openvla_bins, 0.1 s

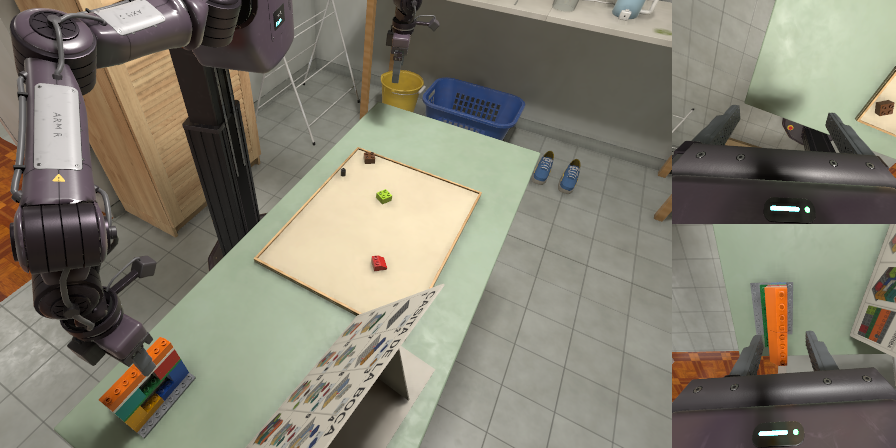R -320 210 638, -1 67 74, 89 34 -30, 54. L 195 -487 1286, -1 68 74, -22 72 -66, 110. Base. Camera 795, 1 -68 -74

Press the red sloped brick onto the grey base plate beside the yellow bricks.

143 120 139 131 114 112 125 128 128 128 128 128 128 255 128 128 128
